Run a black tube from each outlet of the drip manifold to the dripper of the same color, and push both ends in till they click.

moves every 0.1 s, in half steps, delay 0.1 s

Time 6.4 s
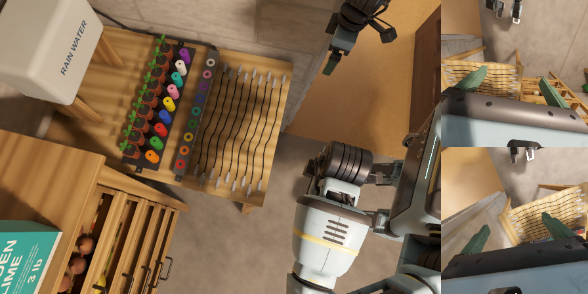C575 R563680363499600500461499408110e619638415 L546687278499600501462500408110e529647205

hold
B500502497
B500507491
B500513482
B500520473
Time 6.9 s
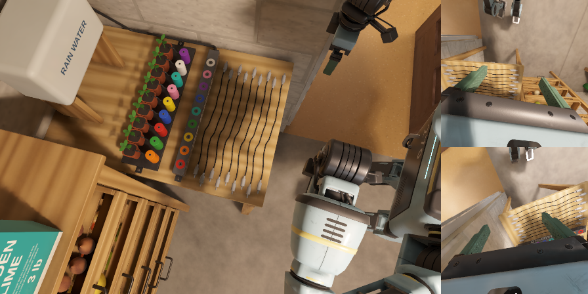C575 R564680363499600499460499408110e620638414 L545687279499600500460500408110e527647205

B500525466
B500530460
B500533456
B500535453
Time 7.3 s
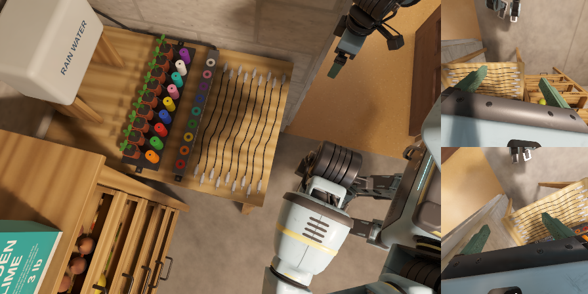C575 R568680360499600500450499413110e628638406 L540687278499600501451500413110e516647207

B501535452
B501534454
B500531458
B500527463
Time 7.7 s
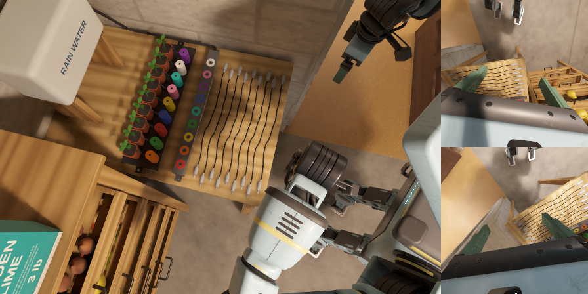C575 R573680355499600500439499421110e639638392 L534687278500600501439500421110e500647211

B500522469
B500516477
B500510486
hold
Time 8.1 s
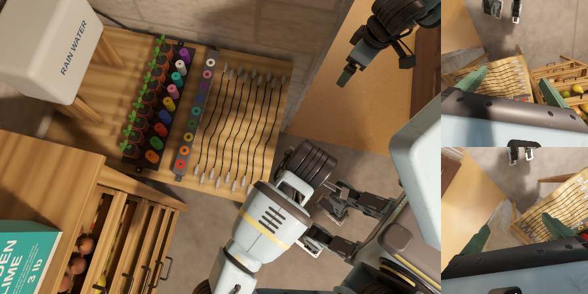C575 R575680352499600500432499426110e646638382 L530687278500600501433500426110e490647215

hold
hold
hold
hold
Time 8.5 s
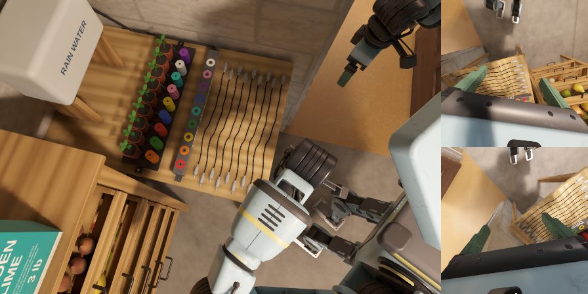C575 R576680352499600500432499427110e646638381 L531687279500600501432500426110e489647215

hold
R500508500e495518507 L500506500e497514506
R498522502498500498500e482552518 L500520502498500498500e487540513
R496540504e473584527 L498538502e480566522
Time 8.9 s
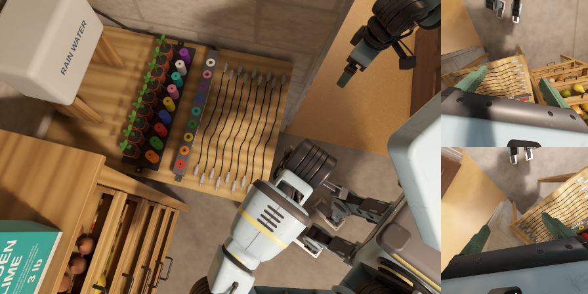C575 R576681352499600500432499427110e646639382 L531688279500600501432500426110e489648216

R496548502e469600529 L496548502e479580526
R500552500500500500500e470602525 L498552500500500500500e480582524
R502548498e474592519 L502548498e484572520
R502536500e479570512 L502536500e487554515
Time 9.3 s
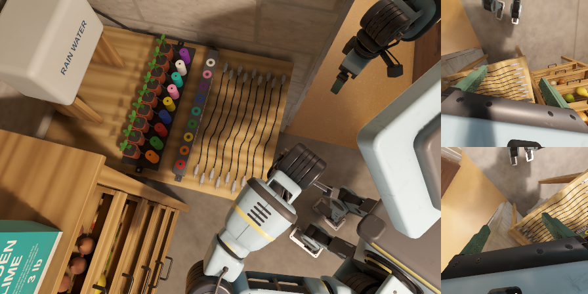C575 R575691352500600498432499427110e640660388 L530698279501600499432500426110e485665221

R500534500e481562510 L502534500e489550515
R500536500e481564510 L502538500e489552515
R500536498e479566508 L500538500e489554513
R502538498502500500500e479566508 L500536500e491552513
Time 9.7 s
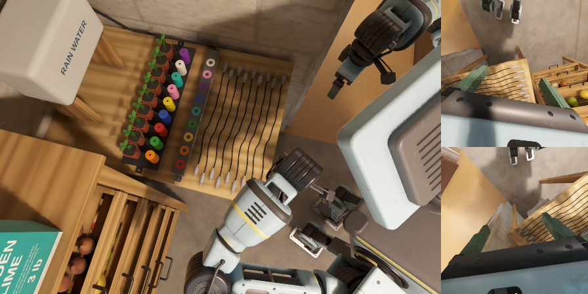C575 R575701352500600498432499427110e636675390 L530708279501600499432500426110e482676224

R502538500e482560506 L500536500e493550515
R500540500e489554507 L502540500e493552513
R500536500500500502500e494542505 L500538500502500502500e493550511
R502532500e496538504 L500534498e495550513
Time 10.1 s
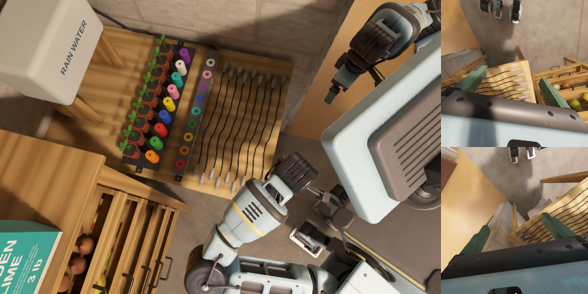C575 R575709352500600499432499427110e632688392 L530716279500600500432500426110e481688227

R502522498e494530503 L502524498e495540513
R500510498 Le499518508
hold
hold
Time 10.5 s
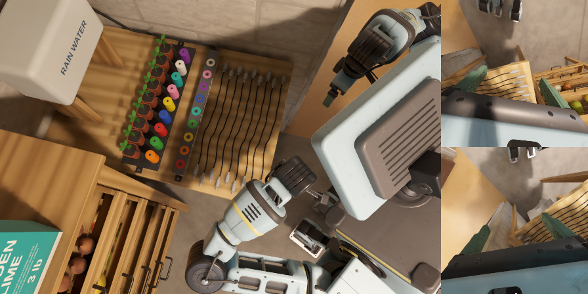C575 R576713352499600499432499427110e631694392 L531720279500600501432500426110e480696229

R500504500500500500500
hold
L498502502502500500500
R492498497500504498500e496488498 L498514520514504495500e498506482
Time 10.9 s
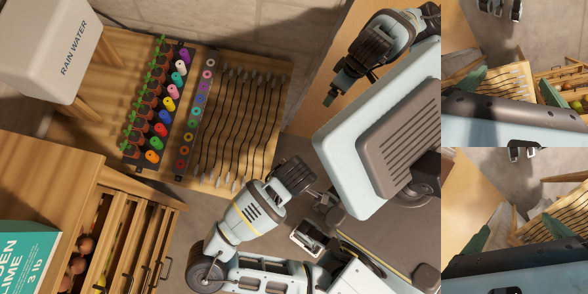C575 R576713352499600500432499427110e631694392 L531720279500600501432500426110e480695229

R479492492498512498491e491472495 L497532547527508489491e495522468
R465484487496520496500e483456490 L490548575547514489500e491554455
R454480483493526495488e476444482 L480554599565520491490e496580444
R444476482493532495500e470436477 L462546606579528502500e503588425
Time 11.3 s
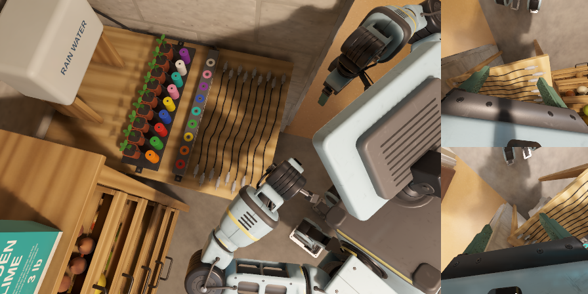C575 R570710350501600497424499435094e629688391 L529727291507596526427523435094e479701223

R440474480495536494491e465432469 L448530606588530519491e511582412
R440476482497538494500e466432465 L439506589588530539500
R444478486500538496491e464442463 L437486569584528554492
R447480489504536498500 L441466550579528562500
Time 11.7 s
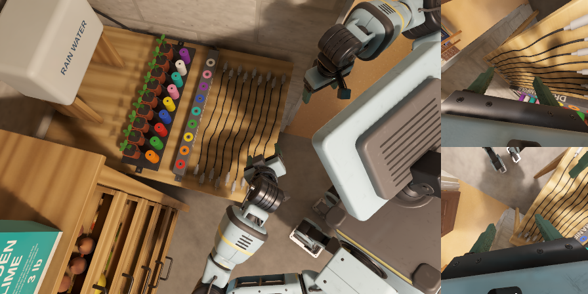C575 R558705346504600493410501457076e622674385 L518732311504566575411536473076e481717207

R449484493506536497491 L449454535572528571490
R452490499508534499500 L460444522566526576500
R452492505510534499491 L471440513562526580492
R457496512512532501500 L486438505556528581500
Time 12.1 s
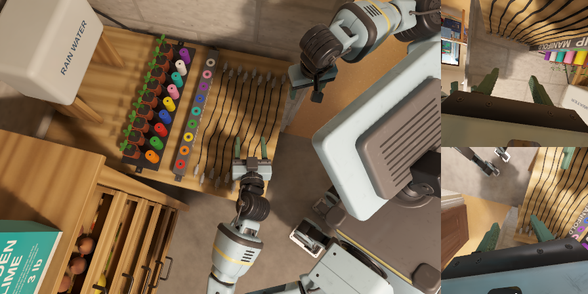C575 R547702345505600497402504482058e613667378 L508722318500521598401490502058e485724194

R460500518514530501491 L496440502552530581491
R460506526516530500500 L504450498548536582500
R459510532518528502491 L509462493542542582491
R463516536520524502500e478492478 L513482493530546579500e483454516
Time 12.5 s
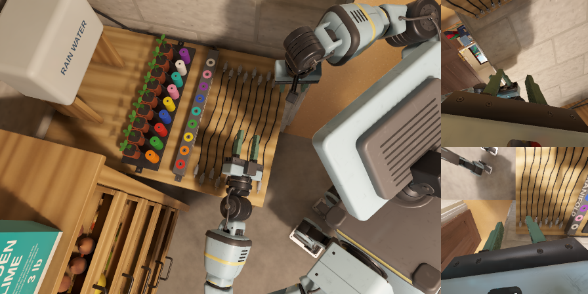C575 R538702350505600506400505506040e606665372 L507710318522490597427432509041e487724189

R468522539518520502500e480496482 L516508494513548573500e481454530
R469530547518518500491 L512530501499552574491e477448549
R469538553520518500500 L501542506490554579500e475442569
R468548560520514500495 L487556507480554582494e478442581
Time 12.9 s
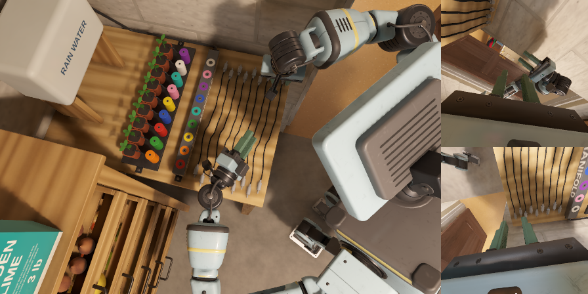C575 R531707359507598519402503522029e601665368 L510712318558505581481404520030e483713195

R468556562518510498500 L479564506470554581500e483440590
R470558561516506496500 L472568503466554580500e490434600
R472564563514502497500 L469572495462556578500
R474564565514500497500 L469568489459558574500
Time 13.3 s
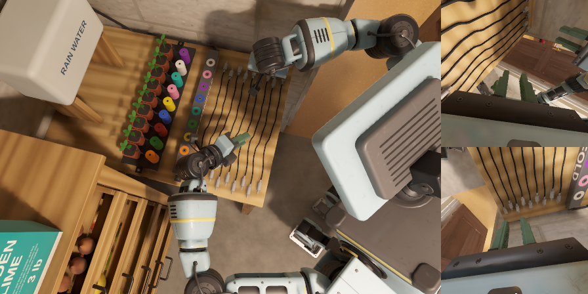C575 R524719372511595531404501529024e595670367 L504726319565558548548419534024e479701214

R476566565514498497500 L470566483457560569500
R478562564512496497500 L472560479454566565500
R480556564512494499500 L473548475452568559500
R483552566512492499500 L476536476449568553500e543464606
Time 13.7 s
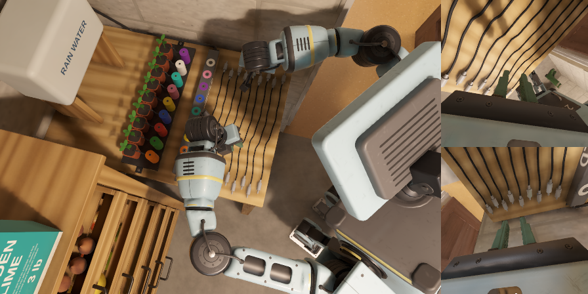C575 R520731385513591538404502528024e590679366 L498738316541591505588459524024e482690237

R484544564512492499500 L478524480450566545500e548468602
R490534557512494499500 L483510488455556535500e549472586
R493524547510494501500 L487502491463544528500e545474568
R493514529506496501500 L493498495476528519500e533480545
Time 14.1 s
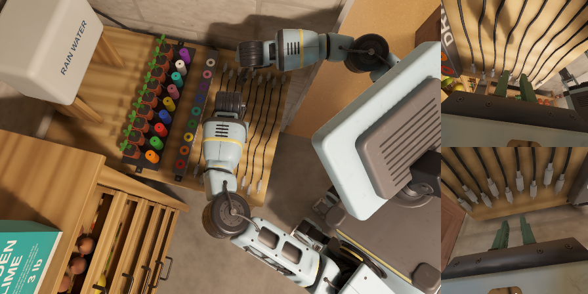C575 R517741398512588547403501524024e586686365 L493743312500592461599494487024e492683258

R497506512 L498500498489512507500
hold
hold
R500500500 L502502500500500500500
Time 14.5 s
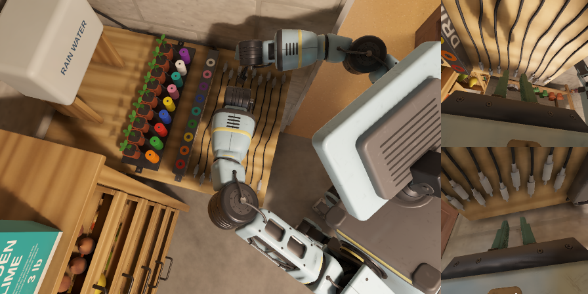C575 R516743402511586549402500522024e586688365 L492743312487586451597500476024e496680264

hold
hold
L502502500
hold
hold
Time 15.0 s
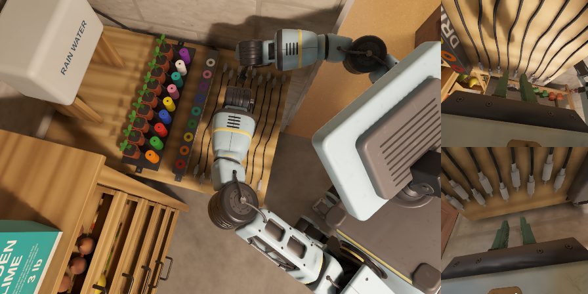C575 R516743402511586549402500522024e586688365 L492743312487586451597501476024e496680264

hold
B501502500
B505507500
B510515500
B515523499
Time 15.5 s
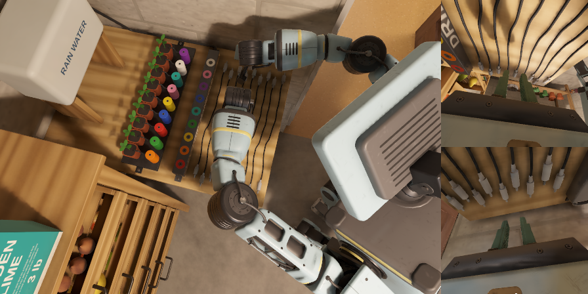C575 R515743402511586549402500522024e585688365 L492743311487586451597501476024e495680263

B518528499
B519531499
L500500500 B519531499
B518528499
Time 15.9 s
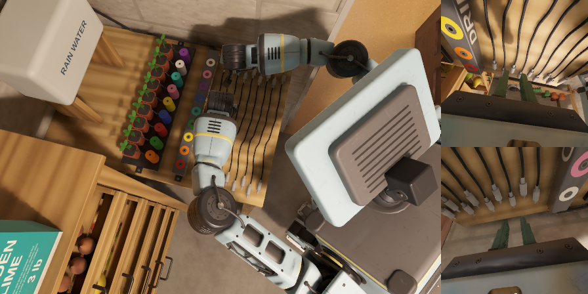C575 R504743399511586549402500522024e572688362 L480743309487586451597500475024e482680260

B515523499
B511517500
B505509500
hold
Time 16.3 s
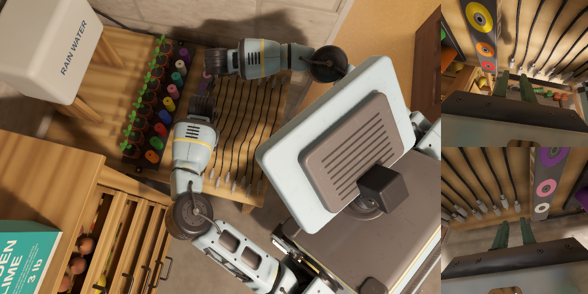C575 R490743396511586549403500522024e560688358 L466744305487587451597500475024e470680257

hold
hold
hold
hold
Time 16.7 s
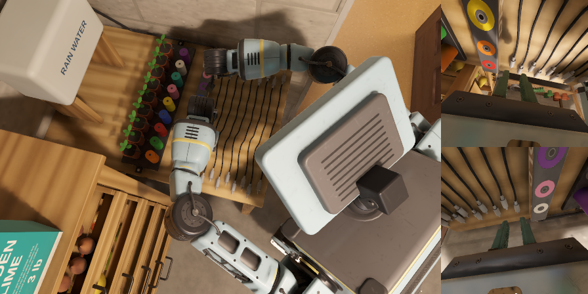C575 R490743396511586549403500523024e560688358 L467743305487586451597501475024e470680257

hold
hold
R497514508500502500496 L493514491500500500497
R494528517 L486528481
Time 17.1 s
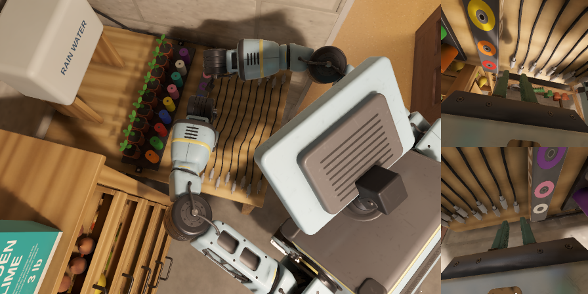C575 R490743395511586549403500522024e560688358 L466743305487586451597500475024e470680257

R492536521500504500500 L483534476500500498500
R492536521500504500500 L484534478
R495546511 L491544487
R498550504 L497550494
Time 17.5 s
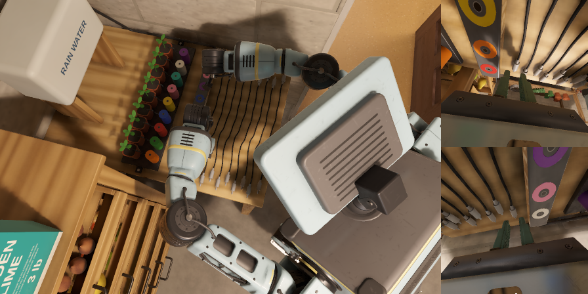C575 R488750399513587549403500525020e556694356 L463750301488586451597500475021e466683254

R500538502 L500536500
R500518500 L500516502
hold
hold
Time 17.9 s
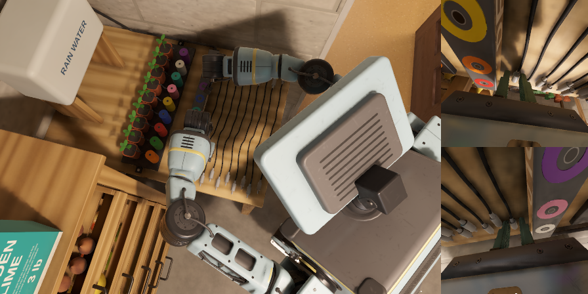C575 R488757400513586549403500525020e555699355 L462757300488586451597500475021e466687254

R498502500498500500480 L502504500500500500480
hold
R500500500
hold
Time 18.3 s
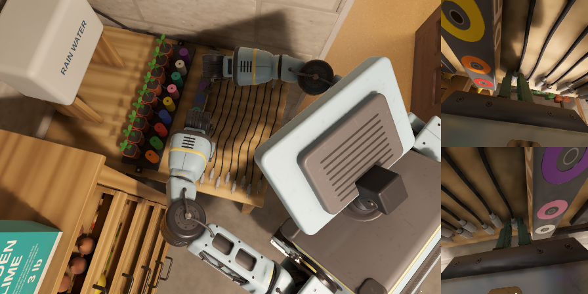C575 R488758400513587548403500525012e555699355 L463757300487586451597500475012e466687254

hold
hold
R503478494492510503500 L502484504510494497500
R511454487484522506500 L511464509523488494500
